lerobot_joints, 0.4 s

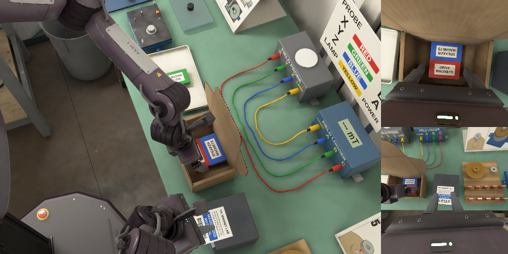R joints 54 61 -82 124 -41 -49 112, 472 -154 201, 59 12 -80, 20 -98 0, 30. L joints 54 22 -89 77 -53 -45 137, 512 66 41, 34 5 -94, 14 -99 0, 98. Torso joints 931. Base. Camera 385 -351 1142, 11 40 -91, 97 -24 1
{"right_j1.pos": 54.1, "right_j2.pos": 60.7, "right_j3.pos": -81.6, "right_j4.pos": 123.6, "right_j5.pos": -40.6, "right_j6.pos": -49.2, "right_j7.pos": 112.4, "right_grip.pos": 27, "left_j1.pos": 53.9, "left_j2.pos": 21.6, "left_j3.pos": -88.9, "left_j4.pos": 76.7, "left_j5.pos": -52.6, "left_j6.pos": -45.4, "left_j7.pos": 137.2, "left_grip.pos": 89, "t1.pos": 930.9, "forward.pos": 0.0, "left.pos": 0.0, "turn_left.pos": 0.0}

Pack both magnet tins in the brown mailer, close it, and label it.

{"right_j1.pos": 57.4, "right_j2.pos": 62.2, "right_j3.pos": -82.2, "right_j4.pos": 113.6, "right_j5.pos": -35.0, "right_j6.pos": -23.3, "right_j7.pos": 83.8, "right_grip.pos": 27, "left_j1.pos": 59.1, "left_j2.pos": 33.1, "left_j3.pos": -87.0, "left_j4.pos": 92.0, "left_j5.pos": -59.3, "left_j6.pos": -40.7, "left_j7.pos": 131.9, "left_grip.pos": 89, "t1.pos": 930.5, "forward.pos": -0.1, "left.pos": -0.1, "turn_left.pos": 0.0}
